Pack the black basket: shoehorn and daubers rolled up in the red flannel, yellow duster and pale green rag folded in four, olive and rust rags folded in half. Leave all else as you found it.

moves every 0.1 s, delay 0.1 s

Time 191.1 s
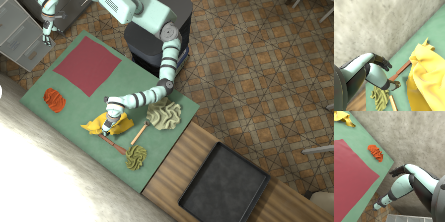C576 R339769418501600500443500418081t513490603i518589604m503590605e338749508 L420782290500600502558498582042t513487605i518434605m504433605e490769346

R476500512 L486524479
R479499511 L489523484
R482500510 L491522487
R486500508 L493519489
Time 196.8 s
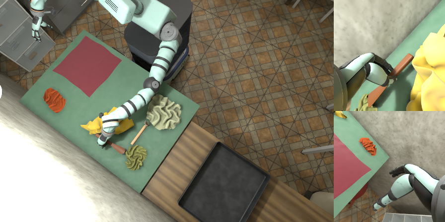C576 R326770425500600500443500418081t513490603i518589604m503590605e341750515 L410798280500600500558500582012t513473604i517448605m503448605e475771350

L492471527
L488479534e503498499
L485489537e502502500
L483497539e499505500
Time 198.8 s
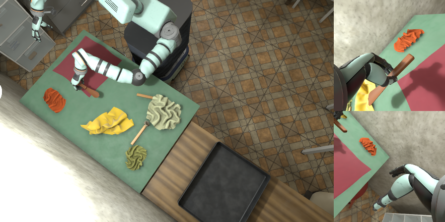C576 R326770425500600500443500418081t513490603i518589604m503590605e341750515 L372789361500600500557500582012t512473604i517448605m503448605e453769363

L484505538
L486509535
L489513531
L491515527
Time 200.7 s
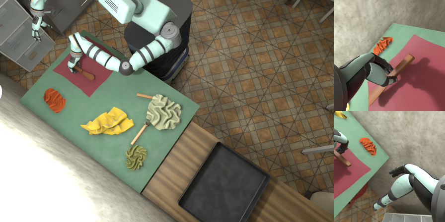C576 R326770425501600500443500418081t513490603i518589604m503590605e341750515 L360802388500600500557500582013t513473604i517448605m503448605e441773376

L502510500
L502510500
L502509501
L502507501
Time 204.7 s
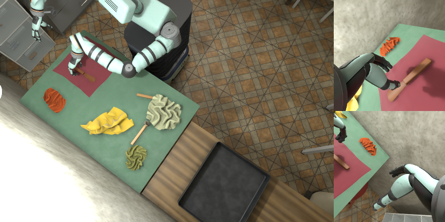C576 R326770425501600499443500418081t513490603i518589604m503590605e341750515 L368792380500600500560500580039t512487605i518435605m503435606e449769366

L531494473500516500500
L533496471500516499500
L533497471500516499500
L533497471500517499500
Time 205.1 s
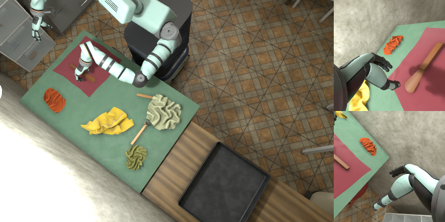C576 R326770425501600499443500418081t513490603i518589604m503590605e341750515 L381790368500600500577501564040t512487605i518435605m503435606e465775354

L534497471500517499500e535520485
L534498471500516500500
L534498470500516500500
L533497470500516499500
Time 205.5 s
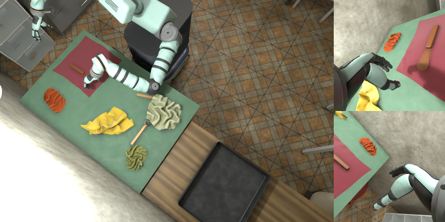C576 R326770425501600499443500418081t513490603i518589604m503590605e341750515 L395790355499600500590501543040t512487605i518435605m503435606e482783348

L533497471500516499500
L533497471500516500500e525512497
L533497471500516500500e522511498
L533498471500516499500e520507499
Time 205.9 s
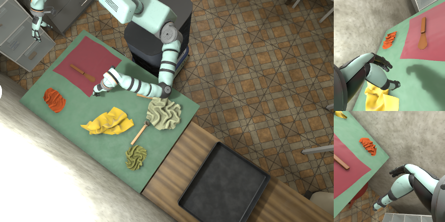C576 R326770425501600499443500418081t513490603i518589604m503590605e341750515 L410789341499600500598501519040t512487605i518435605m503435606e495787346

L534497471500516499500e517503499
L533497472500516500500
L533497472500516500500
L533497471500516499500
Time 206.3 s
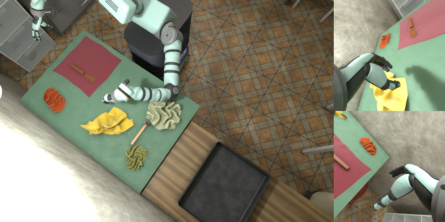C576 R326770425500600500443500418081t513490603i518589604m503590605e341750515 L424788329499600500600501494040t512487605i518435605m503435606e503787346

L533497471500516499500
L533497471499516500500
L533499472499516499500
L532501472500515499500
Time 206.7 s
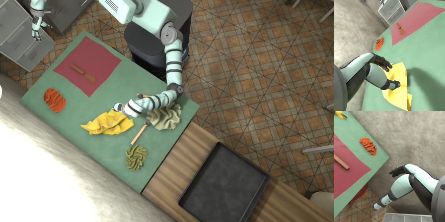C576 R326770425500600500443500418081t513490603i518589604m503590605e341750515 L440788314499600500594501466040t512487605i518435605m503435606e506782345

L531505472500513499500
L530509472499512499500
L527513474499511499500
L523515478499509499500
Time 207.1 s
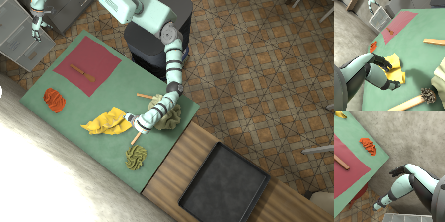C576 R326770425500600500443500418081t513490603i518589604m503590605e341750515 L452791302499600501587501451040t512487605i518435605m503435606e504777345

L518517483499507499500
L514518488499504499500
L507518495
L503517500
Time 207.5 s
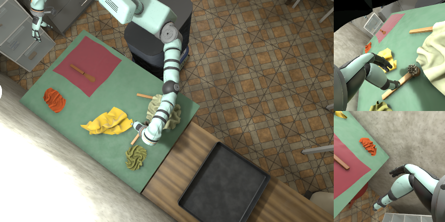C576 R326770425500600500443500418081t513490603i518589604m503590605e341750515 L459799295499600501582501443040t512487605i518435605m503435606e500775345

L501510502499500499500
hold
hold
L501498503
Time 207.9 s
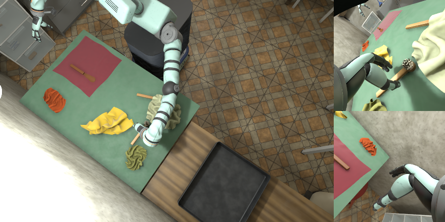C576 R326770425500600500443500418081t513490603i518589604m503590605e341750515 L459804295500600500582500443040t512487605i518435605m503435606e500777345

hold
hold
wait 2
L500498503
L500498504
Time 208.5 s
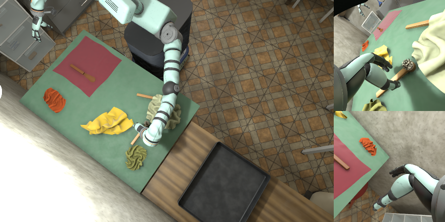C576 R326770425500600500443500418081t513490603i518589604m503590605e341750515 L459803295500600500582500443040t512487605i518435605m503435606e501778345

hold
hold
hold
L501507502
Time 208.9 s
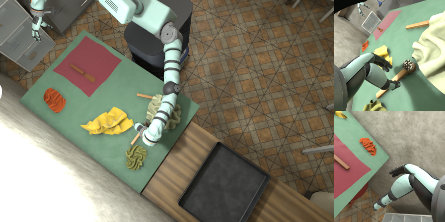C576 R326770425500600500443500418081t513490603i518589604m503590605e341750515 L459803295500600500582500443040t512487605i518435605m503435606e501778345

L501514501
L501513501
L501509502
L501504502
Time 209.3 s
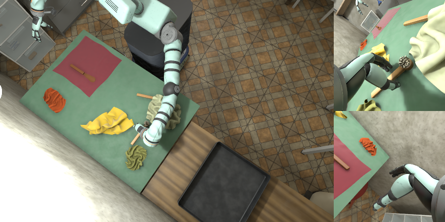C576 R326770425500600500443500418081t513490603i518589604m503590605e341750515 L459809295500600500582500443040t512487605i518435605m503435606e501782345

L501500502
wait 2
Lt500494500i500505500m500506500
hold
Lt500494500i500505500m500506500
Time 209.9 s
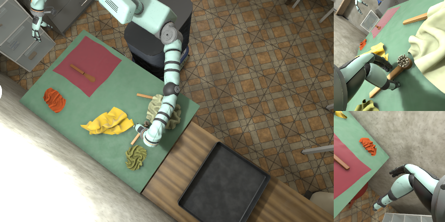C576 R326770425500600500443500418081t513490603i518589604m503590605e341750515 L459810295500600500582500443035t512485605i518437605m503437606e501782345

Lt500494500i500505500m500506500
Lt500495500i500505500m500506500
Lt500494500i500505500m500506500
Lt500495500i500505500m500506500
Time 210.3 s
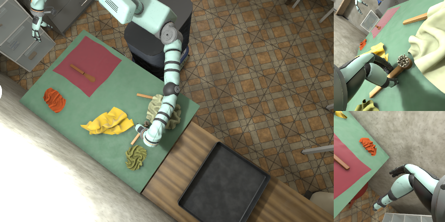C576 R326770425500600500443500418081t513490603i518589604m503590605e341750515 L459810295500600500582500443021t513478605i518443605m503445606e501782345

Lt500494499i500505500m500506499
Lt500494499i500505500m500507499
Lt500499499i500506500m500501499
Lt500498499i500501499m501502499
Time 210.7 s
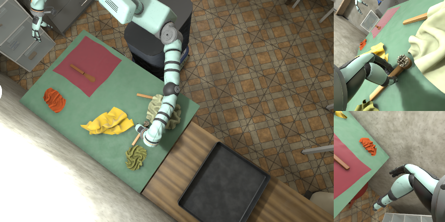C576 R326770425500600500443500418081t513490603i518589604m503590605e341750515 L459810295500600500582500443013t513474605i518448606m503450606e501782345

Lt501490497i499505498m501504498
Lt502481494i499508496m501506497
Lt502478492i499512496m500508497
hold
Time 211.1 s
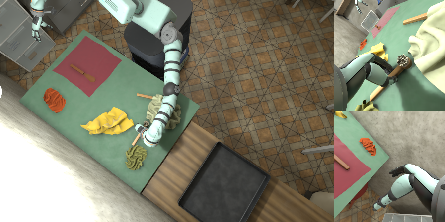C576 R326770425500600500443500418081t513490603i518589604m503590605e341750515 L459810295500600500582500443011t513473604i517449605m504450605e501782345

hold
Li500513495
hold
hold
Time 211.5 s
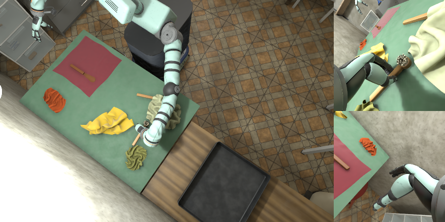C576 R326770425500600500443500418081t513490603i518589604m503590605e341750515 L459810295500600500582500443010t513473604i518449605m503450606e501782345

hold
hold
hold
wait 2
L501492502
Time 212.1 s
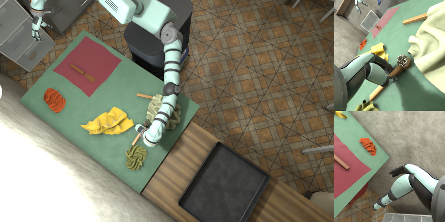C576 R326770425500600500443500418081t513490603i518589604m503590605e341750515 L459810295500600500582500443010t513473604i518450605m503450606e501782345

L500485503
L498479506
L496475509500499500500
L491471513500495500500e501498500
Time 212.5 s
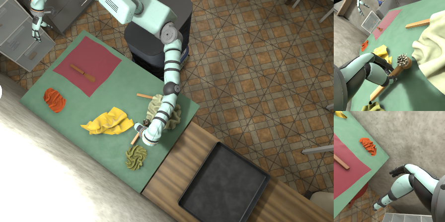C576 R326770425500600500443500418081t513490603i518589604m503590605e341750515 L458802296500600500582500443010t513473604i518450605m503450606e502778345

L487469519500491500500
L482471524500489501500
L479475527501489501500
L476482529501487502500
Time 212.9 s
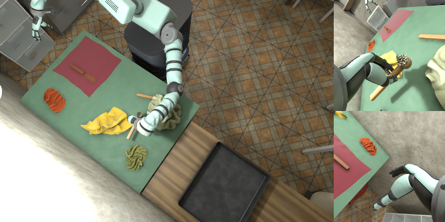C576 R326770425500600500443500418081t513490603i518589604m503590605e341750515 L450790306500600499590499457010t513473604i518450605m503450606e507780345

L472489530500486503500
L471495531500486504500e499519502
L470498531500486504500e496520503
L470499531500485504500e494517503
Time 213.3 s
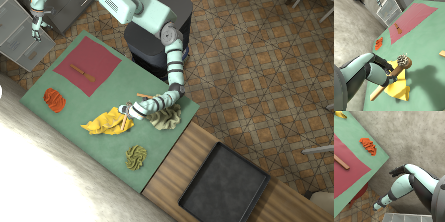C576 R326770425500600500443500418081t513490603i518589604m503590605e341750515 L437788319497600498597503477010t513473604i518450605m503450606e508787346

L470499531500486504500e492514503
L471500532500486504500e489513502
L470500531500486504500
L470500531500486504500
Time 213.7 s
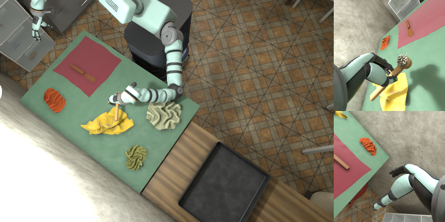C576 R326770425500600500443500418081t513490603i518589604m503590605e341750515 L423788332492600496600508499010t513473604i518450605m503450606e505791347

L470499531499486504500
L471499531499486504500
L471499531500487504500e474502502
L471500531500487503500e471501503
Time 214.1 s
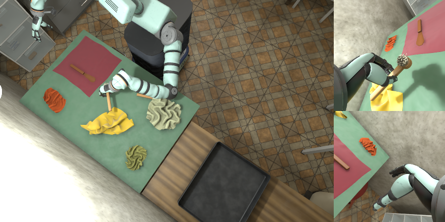C576 R326770425500600500443500418081t513490603i518589604m503590605e341750515 L410788346489599493597513520010t513473604i518450605m503450606e496791347

L471500531499486503500e469498504
L471499531499486504500e467496506
L471499531500486504500e465495508
L471499531500486504500e463493510
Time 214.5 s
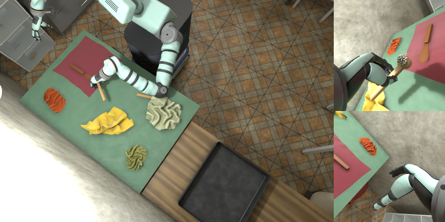C576 R326770425500600500443500418081t513490603i518589604m503590605e341750515 L396789359486598489590517541010t513473604i518450605m503450606e482788349

L471499531499486504500e461492512
L472499531499486503500t501481493i499512495m501509496e460491516
L471499531500486503500
L471498531499486504500
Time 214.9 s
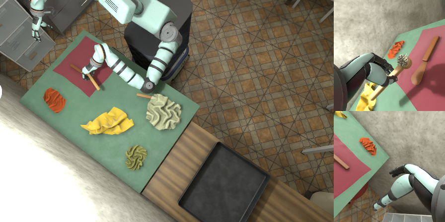C576 R326770425500600500443500418081t513490603i518589604m503590605e341750515 L382789372485598485578521559010t513473604i518450605m504450606e464783356

L472500531499486504500
L472503531499487504500
L473506530499488504500
L476510527497490504500
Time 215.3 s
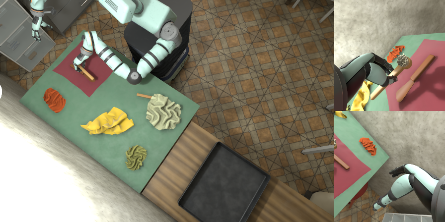C576 R326770425500600500443500418081t513490603i518589604m503590605e341750515 L369791386483596480563526573010t513473604i518450605m504450606e448779369

L480513524496494504500
L484515521496496504500
L486515518496497504500
L488512515497497503500
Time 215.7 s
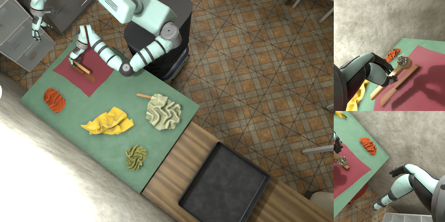C576 R326770425500600500443500418081t513490603i518589604m503590605e341750515 L360798395480594472556534576010t513473604i518450605m504450606e439781379

L491509512497498503500
L496505507498499502500
hold
hold
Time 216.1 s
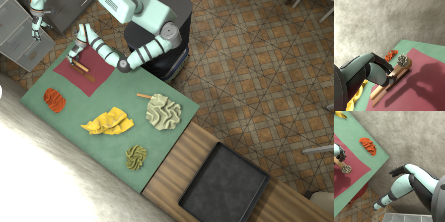C576 R326770425500600500443500418081t513490603i518589604m503590605e341750515 L357801398479593469553538576010t513473604i518450605m504450606e437782383

hold
Lt502480493
hold
L503498500
L503498499
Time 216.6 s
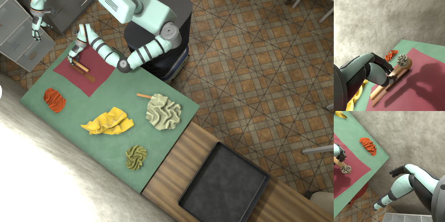C576 R326770425501600500443500418081t513490603i518589604m503590605e341750515 L357801398479593469553538576011t513473604i518450605m504450606e437782383

hold
hold
hold
L502504500
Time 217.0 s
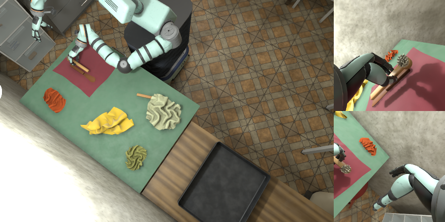C576 R326770425501600500443500418081t513490603i518589604m503590605e341750515 L357801397479593469553538576011t513473604i518450605m504450606e437782383

L502510501
L502511501
L502509501
L502507501
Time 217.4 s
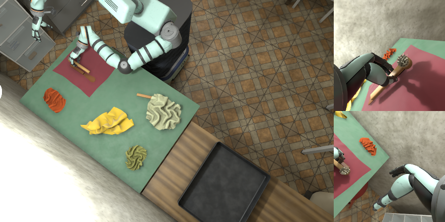C576 R326770425501600500443500418081t513490603i518589604m503590605e341750515 L357806398479593469553538576011t513473604i518450605m504450606e438785383

L502505501
L502502500t503480493i499511496
hold
hold
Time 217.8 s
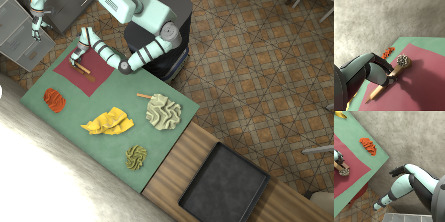C576 R326770425500600500443500418081t513490603i518589604m503590605e341750515 L358808398479593469553538576010t514473605i518450605m504450606e438786383

Lt502485495i499509497m500507497
Lt500495499i500503499m500502499
Lt499501500i500499500m500499500
Lt499501500i500499500m500498500
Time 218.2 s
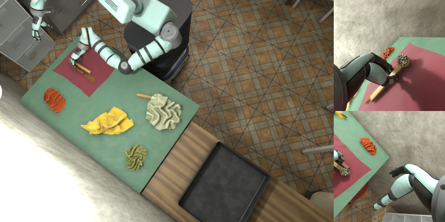C576 R326770425501600500443500418081t513490603i518589604m503590605e341750515 L358808397479593469553538576013t514474605i519449605m504449606e438786383

Lt500501500i500498500m500498500
Lt500502500i500498500m500498500
Lt500504500i500496500m500495500
hold
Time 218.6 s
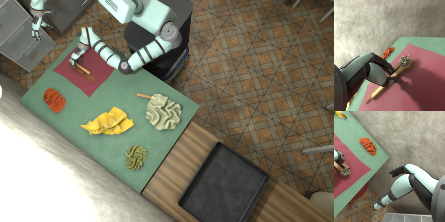C576 R326770425501600500443500418081t513490603i518589604m503590605e341750515 L358808397479593469553538576018t513477605i518446605m504446606e438786383

Lt499501500
Li499499500
hold
Lm499500499
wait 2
L503492502501500500500
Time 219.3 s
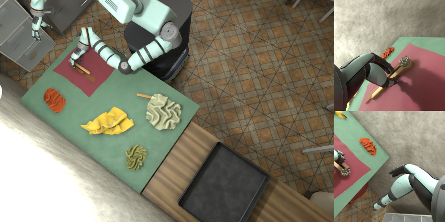C576 R326770425500600500443500418081t513490603i518589604m503590605e341750515 L358808397479593469553538576022t513478605i518444605m503443605e438786383

L504485503502500499500e499492499
L505480503e498489499
L506479503502500499500
L505486502
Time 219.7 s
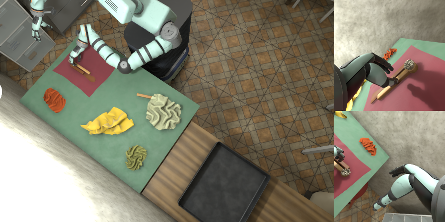C576 R326770425501600500443500418081t513490603i518589604m503590605e341750515 L359801399480594472554535577022t513478605i517444605m503443605e437783382

hold
hold
hold
L509492496503499497500t500505499i500495500m500495500e503491494
L518485492507497495500t500509499i500491500m500491500e507481486
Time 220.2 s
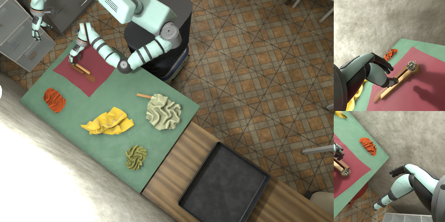C576 R326770425501600500443500418081t513490603i518589604m503590605e341750515 L360800399481594473554533577022t513478605i518444605m503443605e438781381

L525481490510496494500t500508500e511471481
L529481488512495492500i500495500e515463478
L533482485511495493500e521459476
L536485483509495494500e526463475
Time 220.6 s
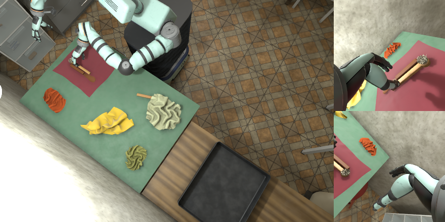C576 R326770425501600500443500418081t513490603i518589604m503590605e341749515 L371793394491599486551516584039t512486605i518435605m503435605e445765371

L538490482506495496500e530467476
L539494481503496498500e532475477
L540496481502496498500
L540497481502496498500
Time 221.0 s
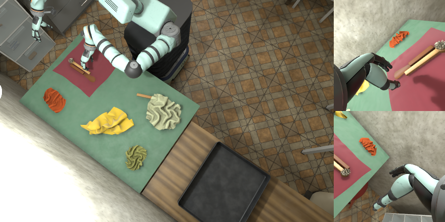C576 R326770425501600499443500418081t513490603i518589604m503590605e341750515 L387790386495600493546508588040t512487605i518435605m503434605e460753361

L540498481502496499500
L540499481501496499500e534500482
L539499480501496498500
L539498480501496498500
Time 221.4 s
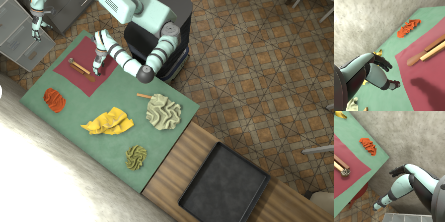C576 R326770425501600499443500418081t513490603i518589604m503590605e341750515 L404790378496600495541506591040t512487605i518435605m503434605e476751353

L539498481501496499500
L540499481501497499500e540506489
L540499480501497498500e540509491
L540499480501496498500
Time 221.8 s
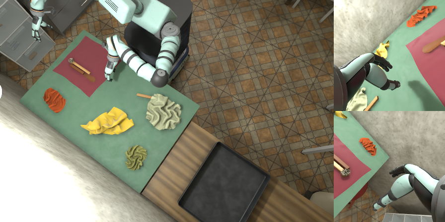C576 R326770425501600499443500418081t513490603i518589604m503590605e341750515 L421790369497600496537504593040t512487605i518435605m503434605e494751348

L539499480501496499500
L539499480501496499500
L539499481501496499500
L539499481501496499500
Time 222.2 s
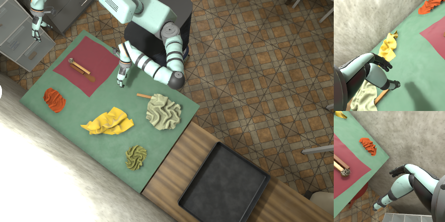C576 R326770425501600499443500418081t513490603i518589604m503590605e341750515 L438790360499600498531502595040t512487605i518435605m503434605e515753349

L539501481501496499500e545510508
L538504482501496499500e543511511
L533509483501497499500e538508514
L528512486500498499500
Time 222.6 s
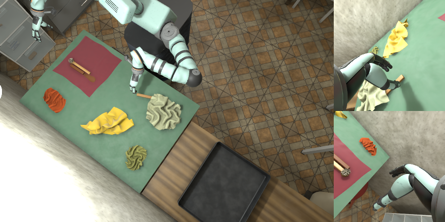C576 R326770425500600499443500418081t513490603i518589604m503590605e341750515 L454792352499600500526500597040t512487605i518435605m503434605e535756355

L523517490500498499500
L517519492500498500500
L513518494500498500500
L511514495
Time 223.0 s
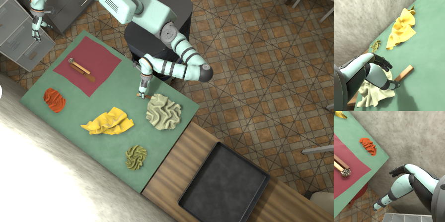C576 R326770425500600500443500418081t513490603i518589604m503590605e341750515 L463800347500600500523500597040t512487605i518435605m503434605e544756360

L506507498
L502501500
hold
hold
hold
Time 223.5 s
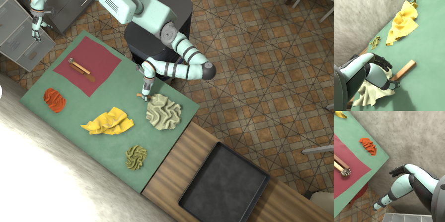C576 R326770425500600500443500418081t513490603i518589604m503590605e341750515 L465803346500600500523500597040t512487605i518435605m503434605e546756361

hold
L500499500
hold
L500498501
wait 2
L499505501
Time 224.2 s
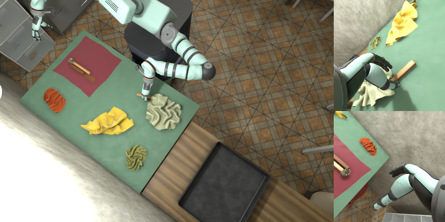C576 R326770425500600500443500418081t513490603i518589604m503590605e341750515 L465803346500600500523500597040t512487605i518435605m503434605e546756361

L497511501
L497512501
L497509501
L498507501
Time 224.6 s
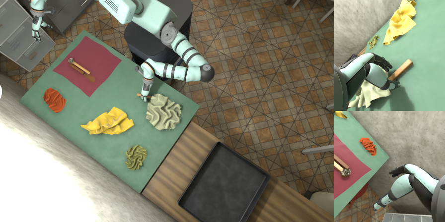C576 R326770425500600500443500418081t513490603i518589604m503590605e341750515 L464808346500600500523500597040t512487605i518435605m503434605e544759359

L499505501
L500502501
hold
hold
